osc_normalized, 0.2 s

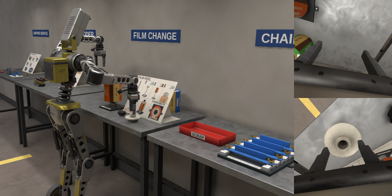R 227 -485 75, 1 2 -100, 43 90 2, 70. L 409 171 317, 0 0 -100, -3 100 0, 97. Base. Camera -1001 -1983 588, 66 72 -21, 74 -67 1

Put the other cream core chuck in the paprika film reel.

[0.001, -0.003, -0.060, -0.019, 0.001, -0.001, -0.27, 0.000, 0.000, 0.000, 0.000, 0.000, 0.000, -0.77, 0.000, 0.000, 0.000]
